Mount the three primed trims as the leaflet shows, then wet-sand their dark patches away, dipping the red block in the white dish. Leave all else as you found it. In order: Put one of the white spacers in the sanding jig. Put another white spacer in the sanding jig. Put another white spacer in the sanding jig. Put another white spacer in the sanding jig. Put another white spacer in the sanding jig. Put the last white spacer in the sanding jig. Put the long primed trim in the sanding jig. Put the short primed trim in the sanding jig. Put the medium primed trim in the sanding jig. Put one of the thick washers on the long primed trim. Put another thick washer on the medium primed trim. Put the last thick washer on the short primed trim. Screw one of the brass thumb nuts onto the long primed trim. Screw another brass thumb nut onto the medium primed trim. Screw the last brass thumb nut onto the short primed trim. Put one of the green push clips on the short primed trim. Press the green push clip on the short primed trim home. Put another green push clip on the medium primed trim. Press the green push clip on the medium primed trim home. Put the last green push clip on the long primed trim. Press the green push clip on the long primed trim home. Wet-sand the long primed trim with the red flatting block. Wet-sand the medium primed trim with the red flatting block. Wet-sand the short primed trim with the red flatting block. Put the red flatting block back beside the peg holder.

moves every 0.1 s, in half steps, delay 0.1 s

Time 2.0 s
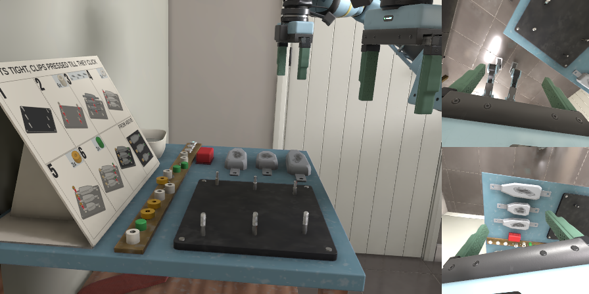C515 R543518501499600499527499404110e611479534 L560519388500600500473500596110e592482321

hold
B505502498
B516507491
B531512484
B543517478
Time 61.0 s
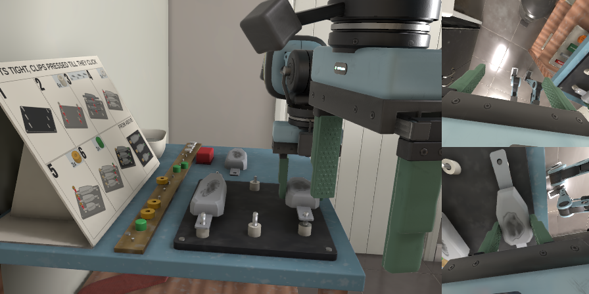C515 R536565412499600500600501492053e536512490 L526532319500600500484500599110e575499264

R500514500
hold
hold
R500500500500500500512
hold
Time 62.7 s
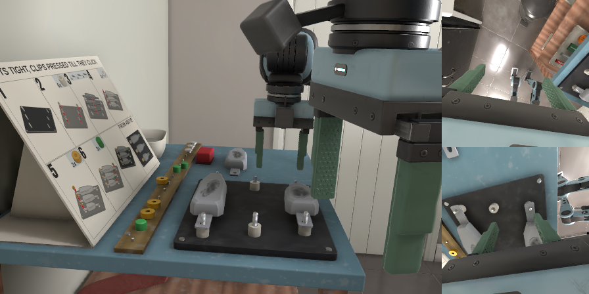C515 R528557438500600500600500492068e551512509 L526533319500600500484500599110e575499264

R470500595
R471500597
R473500596
R472500594
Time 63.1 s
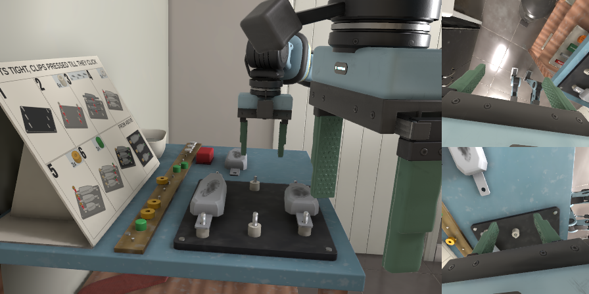C515 R522557459500600500600500492068e564516520 L526532319500600500484500599110e575499264

R470500595
R470500595
R472500594
R472502591
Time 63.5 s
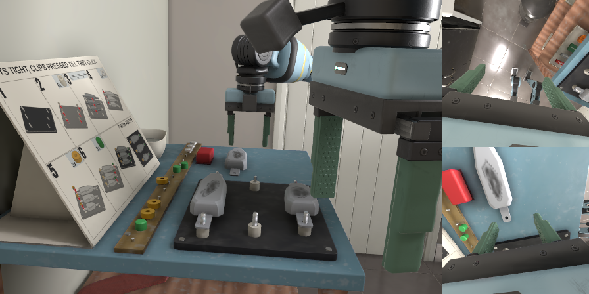C515 R515557480500600500600500492068e575519525 L526532319500600500484500599110e575499264

R476504582
R483510557
R490514531
R495510513
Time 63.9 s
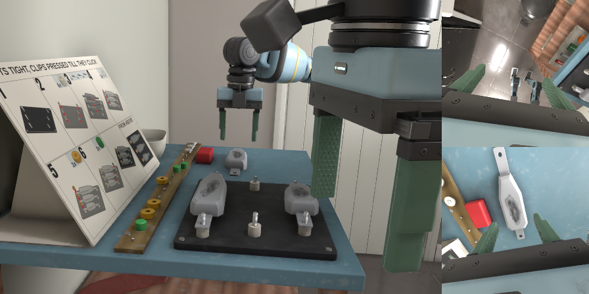C515 R511559495500600500600500492068e579520527 L526532319500600500484500599110e575499264

R499504503
hold
hold
R500516500
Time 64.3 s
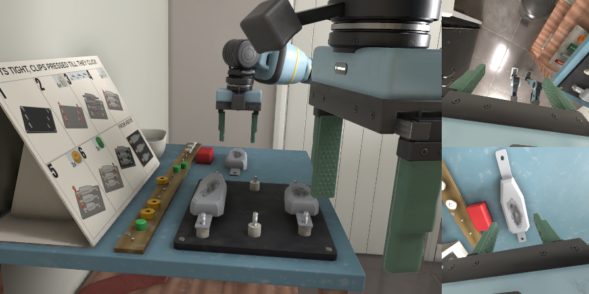C515 R511559496500600500600500492068e580520527 L526532319500600500484500599110e575499264

R500534500
R500550500
R498558501
R500548500
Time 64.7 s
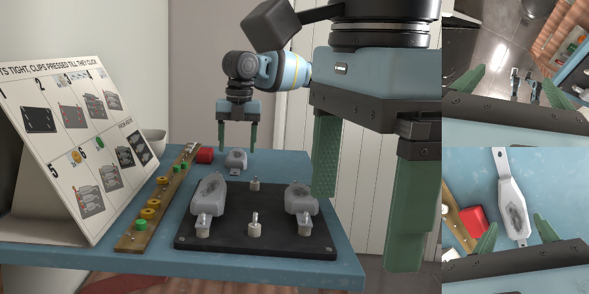C515 R510568496500600500600500492068e580521528 L526532319500600500484500599110e575499264

R500530500
R500514500
hold
hold
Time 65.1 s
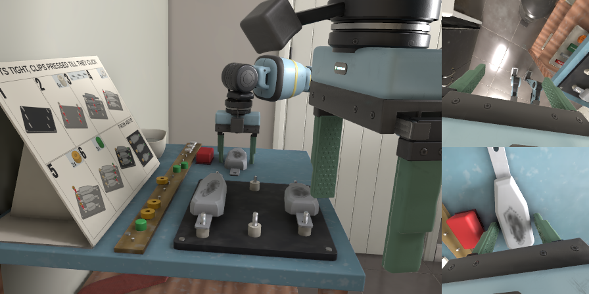C515 R510574496500600500600500492068e581523528 L526532319500600500484500599110e575499264

R500498500498500501460
R500498500498500501460
R500500500500500500460
R500500500500500500460
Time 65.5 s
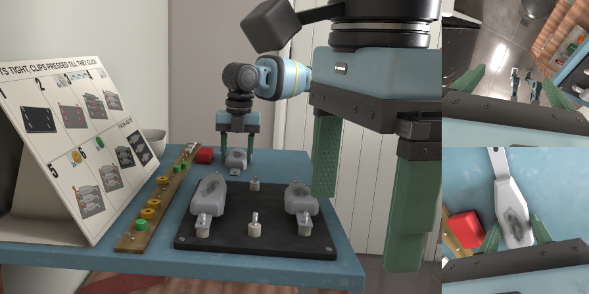C515 R511573496499600500600501492053e581523528 L526532319500600500484500599110e575499264

R500496500500500500490
R500480500500500500490
R501458497500500500490
R502436484e489484495 Le501500502
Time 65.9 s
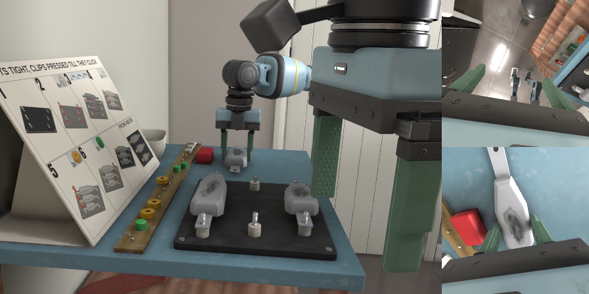C515 R511569496499600500600501492053e581522528 L526532319500600500484500599110e575499264

R502426467
R502440438
R507470413
R506488402
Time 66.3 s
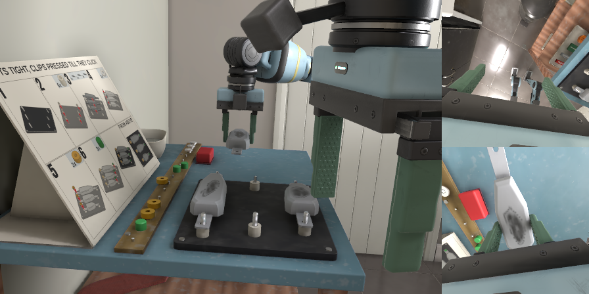C515 R512557483499600500600501492053e575518525 L526532319500600500484500599110e575499264

R505496400
R507500399
R508502401e448486465
R506500402e441484460
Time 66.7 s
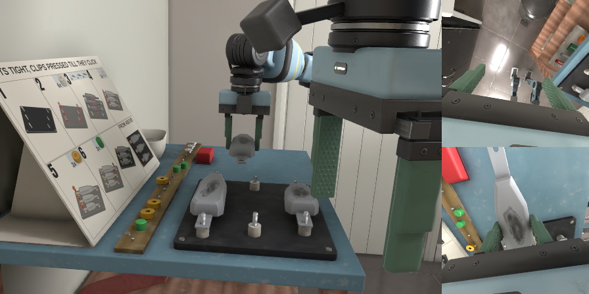C515 R513557461500600500600500492053e563516519 L526532319500600500484500599110e575499264

R505498400e441484455
R508500401e438486448
R508500401e440486444
R505500400e440486437
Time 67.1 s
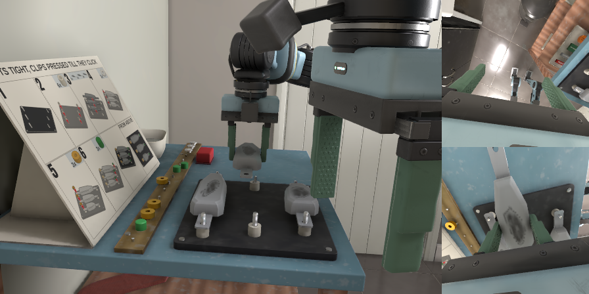C515 R514557442500600500600500492053e553513511 L526532319500600500484500599110e575499264

R506500402e442488433
R505502405e447490429
R505504415e455492434
R503510440e470498453
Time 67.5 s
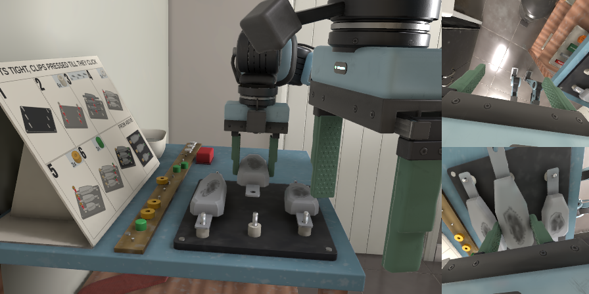C515 R516557419500600500600500492053e538510492 L526532319500600500484500599110e575499264

R502514467e485502474
R501510487
hold
hold
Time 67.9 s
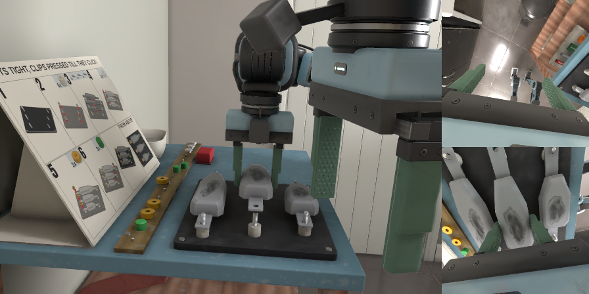C515 R516559414500600500600500492053e536511489 L526532319500600500484500599110e575499264

hold
R500510500
R500518500
R500520500
R500520500
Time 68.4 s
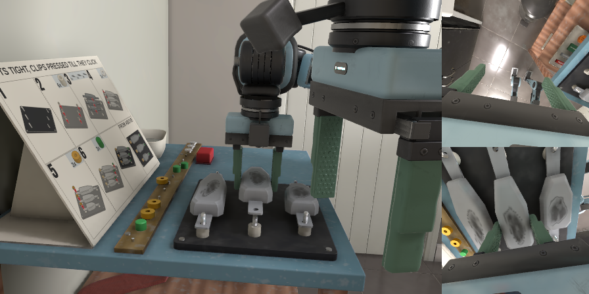C515 R516562414500600500600500492053e535512489 L526532319500600500484500599110e575499264

R500522500
R500522500
hold
hold
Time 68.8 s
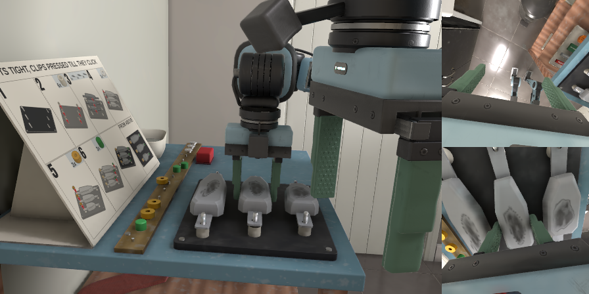C515 R516566414500600500600500492053e535514489 L526532319500600500484500599110e575499264

R500500500
hold
R500500500500500500512
hold
hold
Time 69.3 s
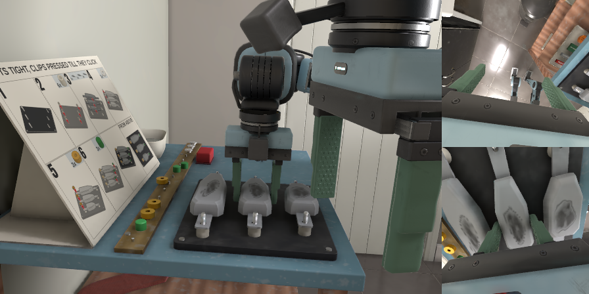C515 R516566414500600500600500492065e535514489 L526532319500600500484500599110e575499264

hold
R500496500
R500478500
R497460507
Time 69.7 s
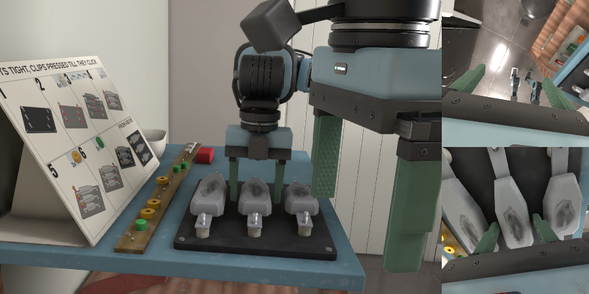C515 R516564414500600500600500492065e535514489 L526532319500600500484500599110e575499264

R485460539
R471472575500500500466e533492552
R463486595e541498561
R464496600e545506559
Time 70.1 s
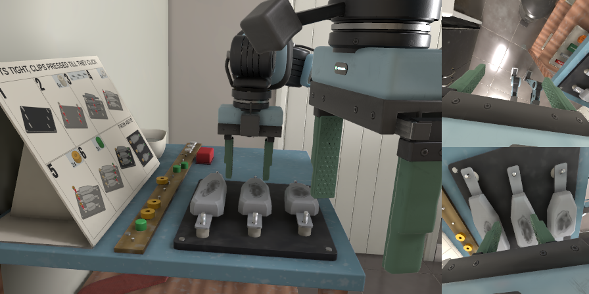C515 R510558428499600499600500492042e542512498 L526532319500600500484500599110e575499264

R464500600e543510553
R462500598e540510545
R461500599e539508539
R461500599
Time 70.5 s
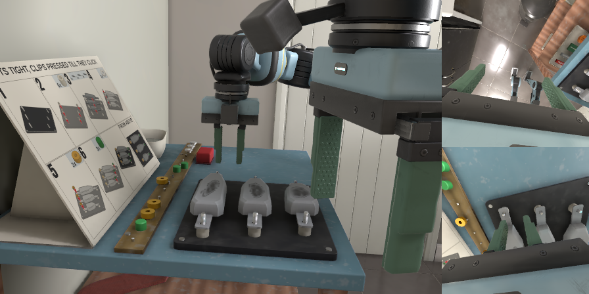C515 R502558450500600499600500492031e551514509 L526532319500600500484500599110e575499264

R462500598
R462500598
R462500598
R462500598e515500514
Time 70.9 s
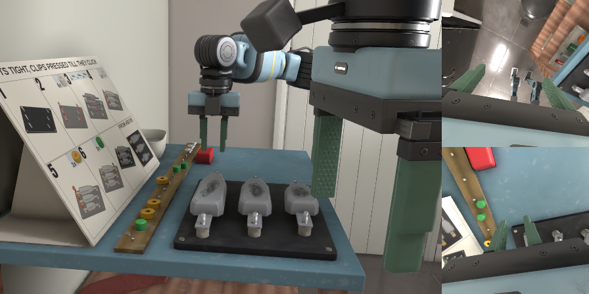C515 R494558471500600499600500492031e557516515 L526532319500600500484500599110e575499264

R462500598e511496509
R462500598
R461500599
R462502598
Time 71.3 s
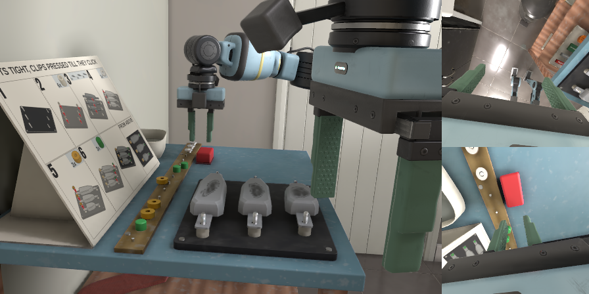C515 R485558493500600499600500492031e559516516 L526532319500600500484500599110e575499264

R463506592503500501500
R466514586
R476522557
R487528528
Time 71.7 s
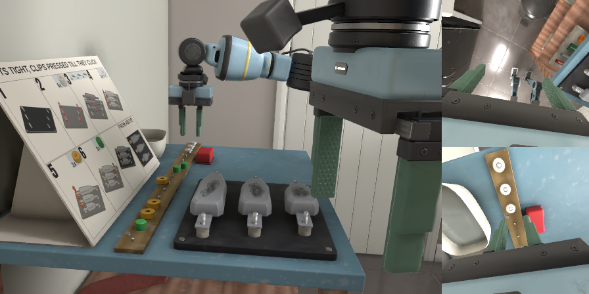C515 R479561511500600499600500492031e555517513 L526532319500600500484500599110e575499264

R494518506
R497506499
hold
hold
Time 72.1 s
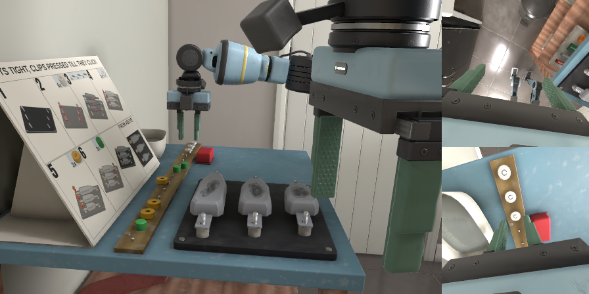C515 R478563512500600500600500492031e555518513 L526532319500600500484500599110e575499264

R500518500e504498502
R500536500
R500538500
R500530500
